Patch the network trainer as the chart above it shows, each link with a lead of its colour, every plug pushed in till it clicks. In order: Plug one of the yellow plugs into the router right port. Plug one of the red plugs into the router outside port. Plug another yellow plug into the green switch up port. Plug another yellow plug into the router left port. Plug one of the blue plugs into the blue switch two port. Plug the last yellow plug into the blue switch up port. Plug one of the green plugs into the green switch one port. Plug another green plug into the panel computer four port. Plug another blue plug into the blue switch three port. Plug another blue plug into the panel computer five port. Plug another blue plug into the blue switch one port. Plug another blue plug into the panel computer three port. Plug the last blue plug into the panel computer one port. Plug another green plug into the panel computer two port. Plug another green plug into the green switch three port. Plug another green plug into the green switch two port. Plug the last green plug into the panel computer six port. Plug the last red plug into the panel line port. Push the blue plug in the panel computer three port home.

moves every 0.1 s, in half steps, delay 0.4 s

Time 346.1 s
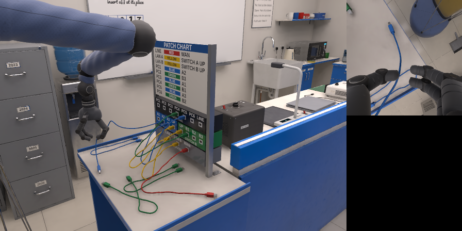C520 R392634554501600501400501509022t500477658i515522660m485522660e464511484

R565504576510548489500e481504522
R570516570512548490500
R574528563512548490500
R575538557512546490500
R575548552513542491500
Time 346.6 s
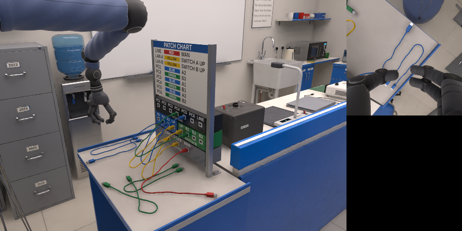C520 R404624575509600503410507544024t500476659i515522660m485523660e457492496

R572556548513536491500e484552510
R562562537510526494500e485548508
R548560525506514496500e489558499
R533552514e490560497
R521542508e493540496
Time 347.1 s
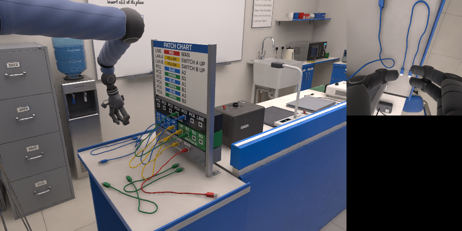C520 R424634591518598506437507577024t500476659i515522660m485523660e454501499

R508528502e493524501
R503516499
R498504499501500498500
hold
R497498501
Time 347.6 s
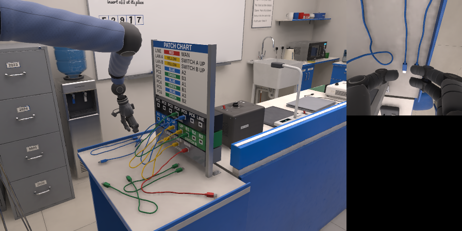C520 R435647597521598508445505583024t500476659i515522660m485523660e450513500

hold
hold
hold
R496504498500492500500
R495508497500484500500
R495512497500476500500
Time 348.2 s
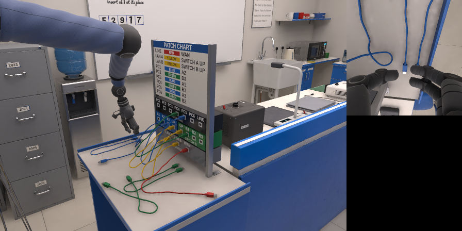C520 R435649597521597508445506583024t500476659i515522660m485523660e450514500

R494514499500470500500
R496516498500466500500
R496514498500466500500
R496514498502466501500
R496516500502466501500e507496495
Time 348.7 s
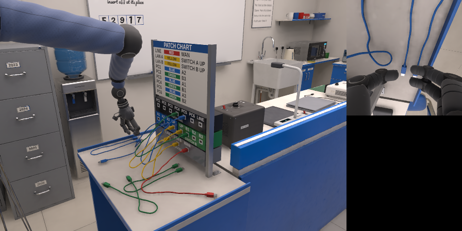C520 R435651597520597511434506575024t500476659i515522660m485523660e451514499

R496520500500468500500
R496524500501472498500
R496528498500484500500
R499528497500494500500
R497522501
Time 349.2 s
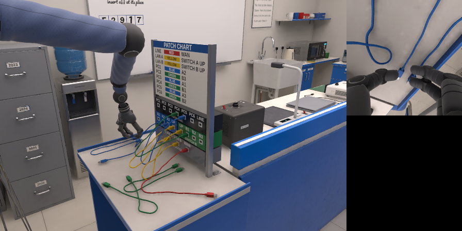C520 R434656597516597517414505550024t500476659i515522660m485523660e453513497

R497516501
R499506502502508501500
R501500503500516500500
R503500504500522500500
R504500506501526498500
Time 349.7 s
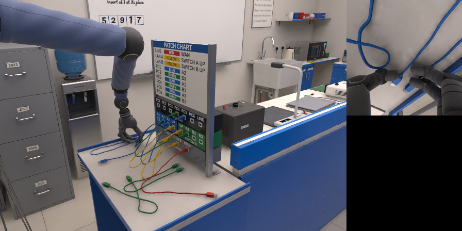C520 R434663597514597518409506541024t500476659i515522660m485523660e453517497

R505498507501528498500
R505498507501530498500i500501502e480516515
R506498505500530500500i500501502e479516516
R506498505500530500500i500502502e480518515
R505500504500528500500
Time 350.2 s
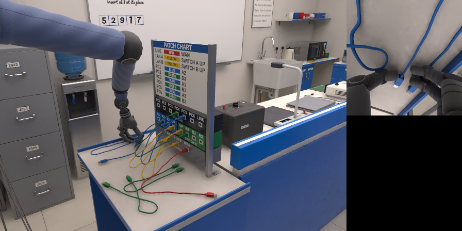C520 R435664598517597516418505556023t500476659i515522659m485523660e451520497

R504500506501526498500
R504500506499524497500
R504498506499520497500i500503502
hold
hold
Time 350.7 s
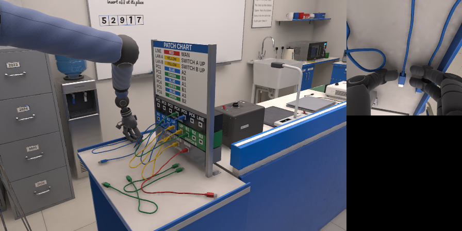C520 R437664599520597511436505576023t500476659i515521660m485523660e447524500

R498500499500500500500i500503502
hold
hold
R502498501501494498500
R505498503501490498500i500504502
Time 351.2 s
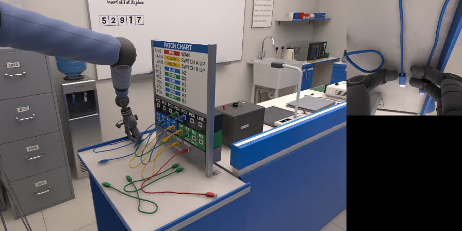C520 R438664600522597508445505583024t500476659i515522660m485523660e444526501

R508498502501490498500
R506500501500494500500
R504500500498496499500
hold
Ri500501501
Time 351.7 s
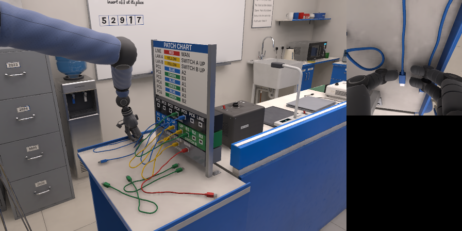C520 R439664600521597510441505581024t500476659i515523660m485523660e445525501

hold
Ri500500501
hold
Rt500504500i500496501m500496500
Rt500505500i500495500m500495500
Ri500494500m500495500
R498500499t500503500i500495500m500495500
Rt500503500i500495500m500495500
